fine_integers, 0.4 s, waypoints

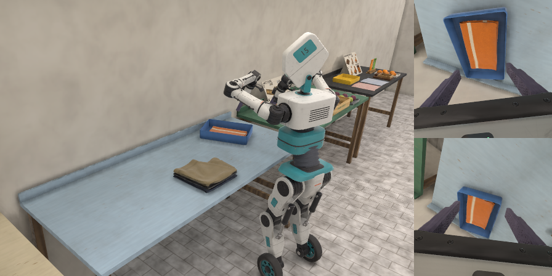R 393 -56 1086, 43 7 -90, -62 75 -24, 110. L 556 77 1085, 44 7 -90, -62 75 -24, 110. Base. Camera -1282 1609 1880, 75 -52 -41, -55 -83 3
39292,-5590,108593,-9701,25142,-1308,10993,55603,7663,108499,-9679,25123,-1315,11023,0,0,0

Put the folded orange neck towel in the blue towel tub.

done
